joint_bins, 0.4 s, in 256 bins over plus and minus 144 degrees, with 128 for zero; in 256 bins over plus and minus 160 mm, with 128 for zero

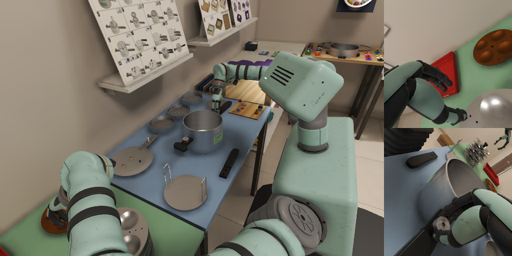R joints 78 86 -65 72 -79 106 57, 516 -407 112, -1 0 -100, -6 100 0, 19, tips 13 22 105, 20 54 106, 5 53 106. L joints 135 97 -113 110 -125 83 -138, 539 387 216, 0 0 -100, -91 -42 0, 44, tips 12 -11 105, 17 -67 105, 3 -68 105. Torso joints 165. Base. Camera 115 512 685, 43 -71 -56, -87 -49 -5

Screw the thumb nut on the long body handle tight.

128 128 128 128 128 128 128 78 125 115 130 129 137 130 128 135 130 128 128 128 128 128 128 128 139 128 128 128 128 128 128 128 128 128 128 128 128 128
